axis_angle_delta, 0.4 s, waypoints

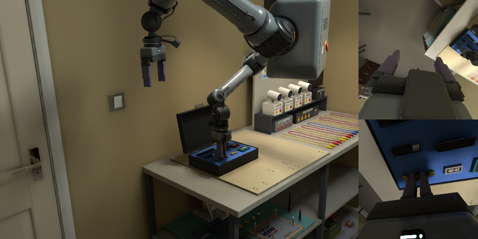R 361 -159 96, 0 0 -100, -38 -93 0, 14. L 448 291 545, 0 0 -100, 0 -100 0, 94. Base. Camera -228 1445 803, 43 -85 -29, -90 -44 -4

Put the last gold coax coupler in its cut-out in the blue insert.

right position: 0.0 0.0 -0.9; gripper: 0.7
base: 0.0 0.0 0.0
